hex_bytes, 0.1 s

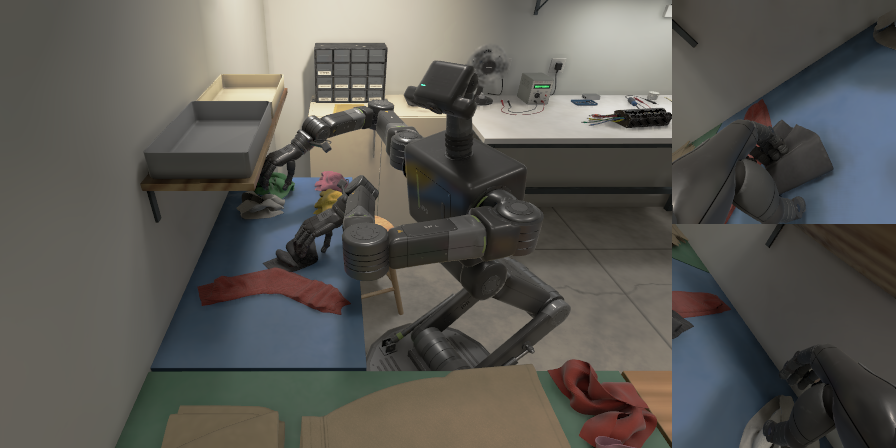R -192 622 1170, -29 94 -19, -77 -34 -53, 54, tips 15 12 125, 21 81 125, 4 81 125, -12 82 122, -28 83 109. L -70 714 959, -19 98 -6, 93 20 29, 56, tips 15 -11 124, 21 -83 125, 4 -82 125, -13 -83 122, -28 -85 109. Base. Camera 1538, 0 55 84, 100 0 0

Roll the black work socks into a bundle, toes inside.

8008008008008008006F38008008008008008008008008008008008008008008008057ED80680F8047FF7AD800800800800800800800800800800800800800800800800800800
